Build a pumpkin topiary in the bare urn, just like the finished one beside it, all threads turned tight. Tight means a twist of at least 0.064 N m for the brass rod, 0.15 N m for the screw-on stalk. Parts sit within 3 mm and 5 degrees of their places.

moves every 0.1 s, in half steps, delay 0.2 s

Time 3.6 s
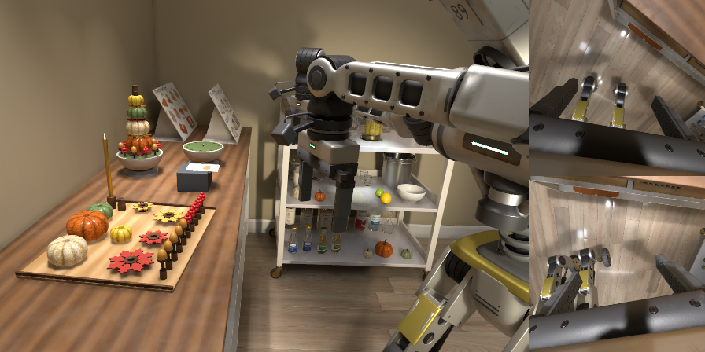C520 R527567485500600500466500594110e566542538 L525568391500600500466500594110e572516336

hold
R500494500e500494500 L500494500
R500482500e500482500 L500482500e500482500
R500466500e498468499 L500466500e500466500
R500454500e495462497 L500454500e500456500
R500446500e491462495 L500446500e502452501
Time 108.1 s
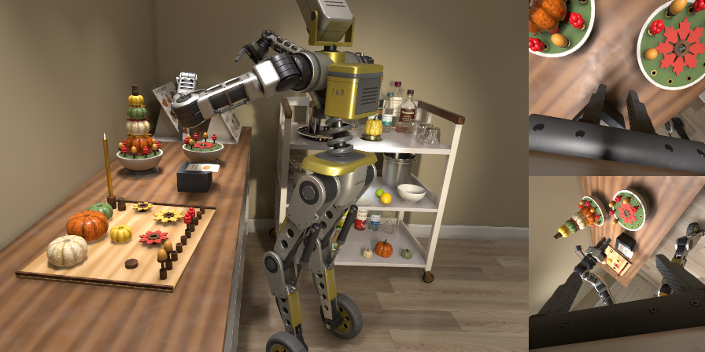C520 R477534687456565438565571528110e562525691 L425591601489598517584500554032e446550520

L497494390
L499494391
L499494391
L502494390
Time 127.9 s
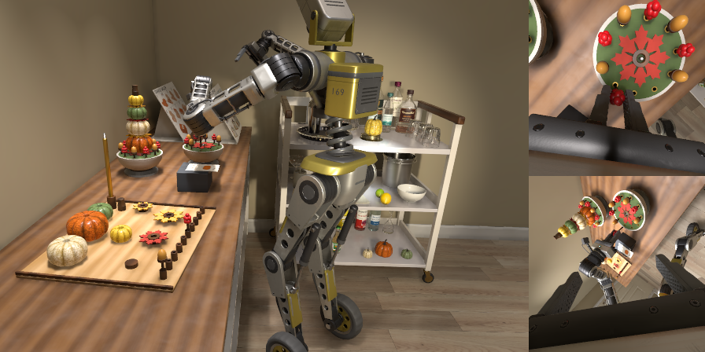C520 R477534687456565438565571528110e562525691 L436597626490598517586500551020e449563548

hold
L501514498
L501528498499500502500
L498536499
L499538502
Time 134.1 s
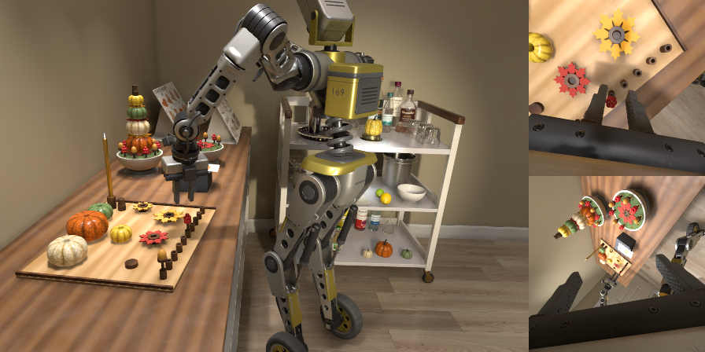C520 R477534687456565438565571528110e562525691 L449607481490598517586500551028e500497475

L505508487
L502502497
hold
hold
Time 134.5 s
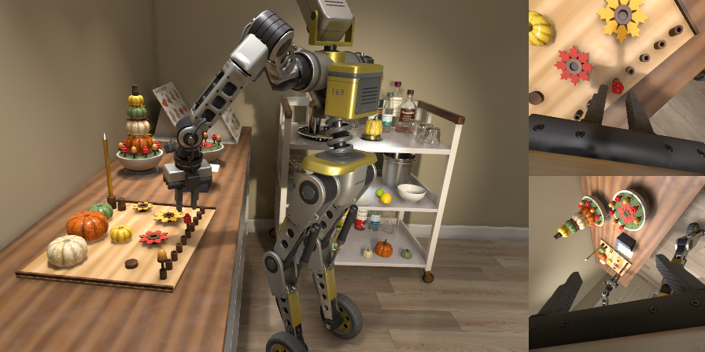C520 R477534687456565438565571528110e562525691 L451608477490598517586500551028e502499474

L499510502
L500524504
L500536504
L500542504e470520499
L499536502e475518499
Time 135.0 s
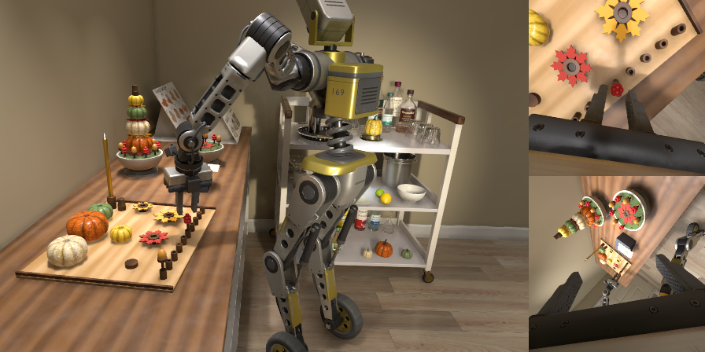C520 R477534687456565438565571528110e562525691 L451613477490598517586500551028e500501473

L500524500e487514499
L500510500e494510499
Le497500501
L500500500
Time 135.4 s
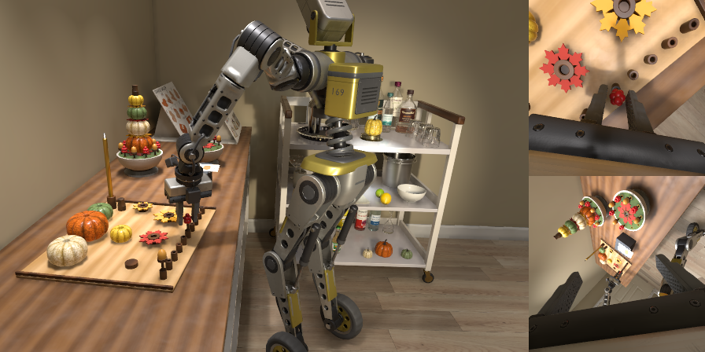C520 R477535687456565438565571528110e562525691 L451618478490598517586500551028e496504473

L500500500498500499490
hold
L500500500500500500500
hold
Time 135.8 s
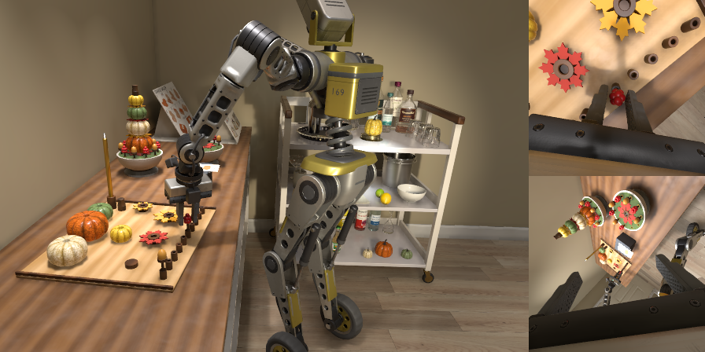C520 R477535687456565438565571528110e562525691 L451618478491598516586500551020e495504473

hold
hold
L500484500
L500464500
L499440502
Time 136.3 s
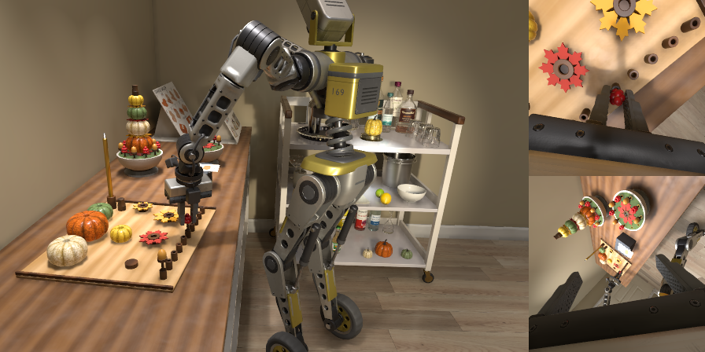C520 R477534687456565438565571528110e562525691 L451618477491598516586500551021e496503473

L498424508501504498500
L489436526503518495500
L478458550505530491500
L464470574506532490500
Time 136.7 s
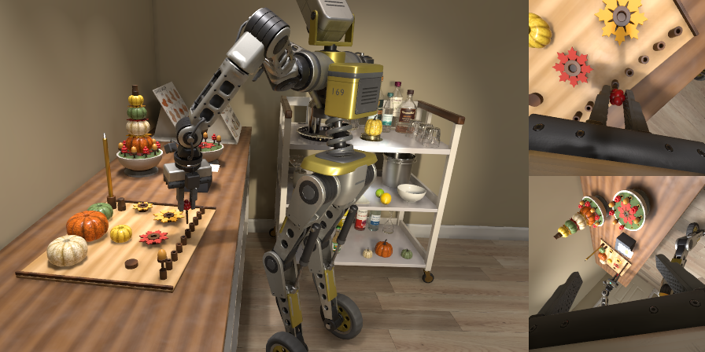C520 R477534687456565438565571528110e562525691 L451604479492598517588499548021e501495475

L457472589505530491500
L455474597504526493500
L455476597504524493500
L459478590505526491500
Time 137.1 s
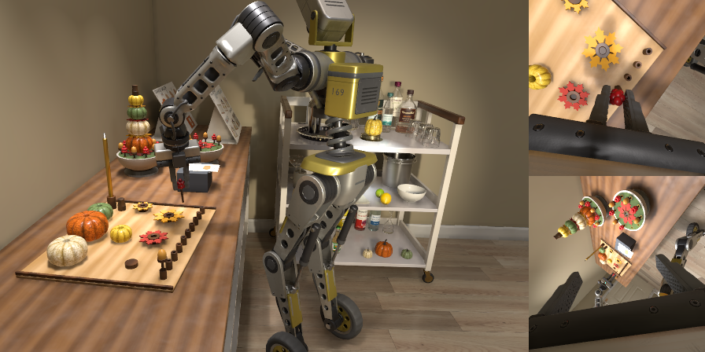C520 R477535687456565438565571528110e562525691 L443597496503598521596491526021e492495478

L466482582506532490500
L474484584506534490500
L481486588505534491500
L485490593504526493500
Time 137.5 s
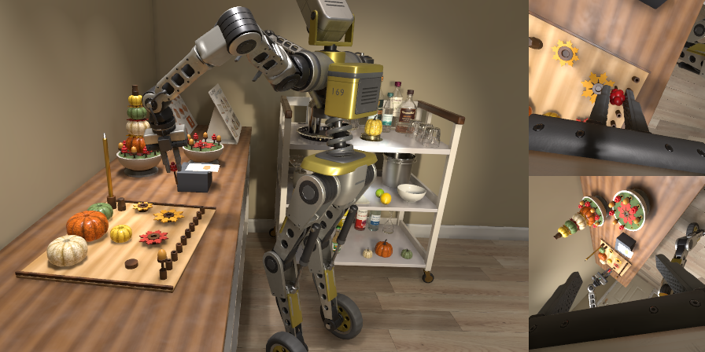C520 R477534687456565438565571528110e562525691 L435593515515596522599484504021e480500480

L490492601503514495500
L494494605500498500500
L499494608499484506500
L505496610498478508500
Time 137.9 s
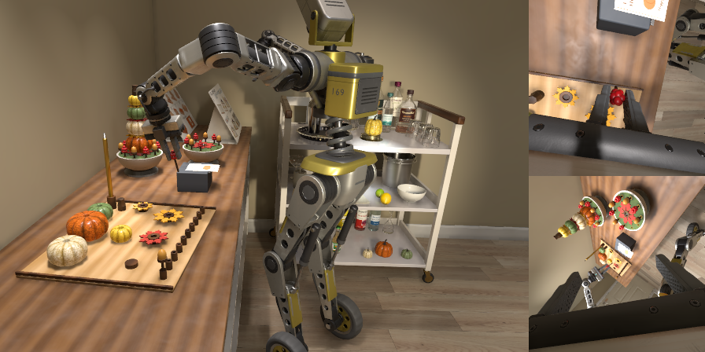C520 R477534687456565438565571528110e562525691 L432590537523595521597479488021e469509484

L508500609499478506500
L513502609497480505500
L517502610497482505500
L520502609499482506500
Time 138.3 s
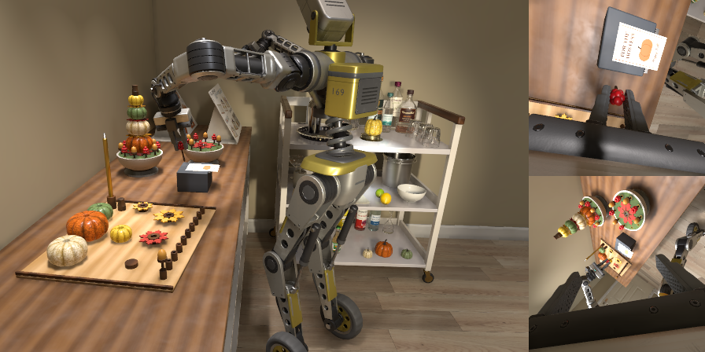C520 R477534687456565438565571528110e562525691 L433590561515596522599484503021e460520491

L523504606499482506500
L526506606498482503500
L526506606498482503500
L529508605497484505500
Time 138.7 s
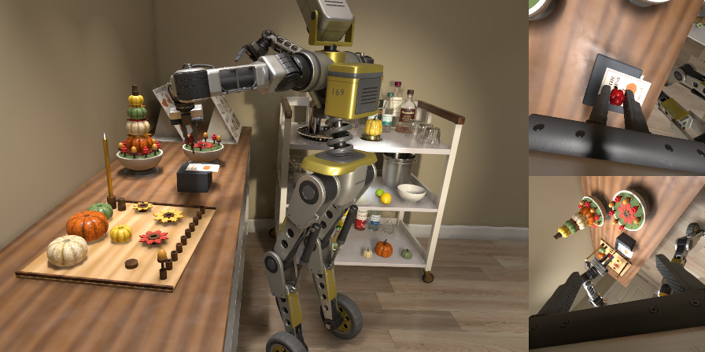C520 R477534687456565438565571528110e562525691 L438591585508597522598488516021e450537505

L531508606500486504500
L529508605500486504500
L529508605498486503500
L529510605497484505500e496524614
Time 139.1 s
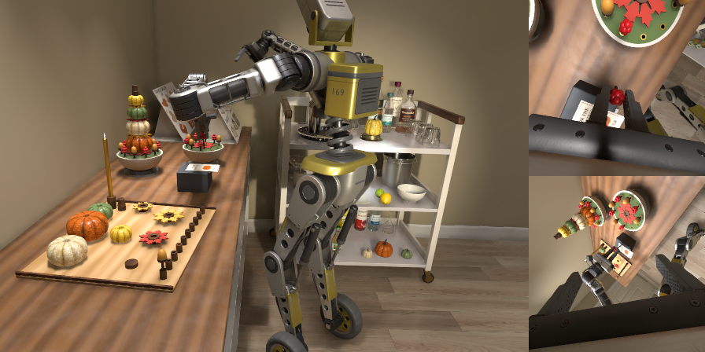C520 R477534687456565438565571528110e562525691 L444592608502598521596492528021e444550528

L529510601499482506500
L524510586499480506500
L518512568499478506500
L511510541499484506500
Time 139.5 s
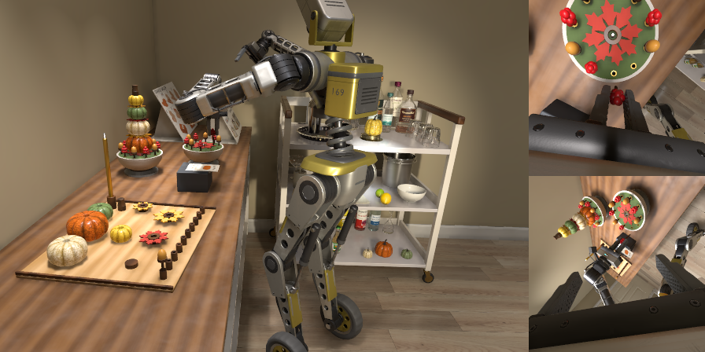C520 R477535687456565438565571528110e562525691 L450595630496598519591496541021e445555552

L503508518498490503500
L500504504
L500502500500498500500
hold
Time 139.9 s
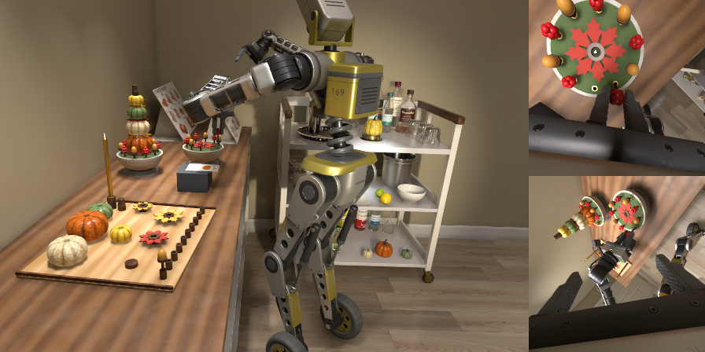C520 R477534687456565438565571528110e562525691 L452597638491598516586500551021e447556559

hold
L500512500
L500526500499500502500
L500536500
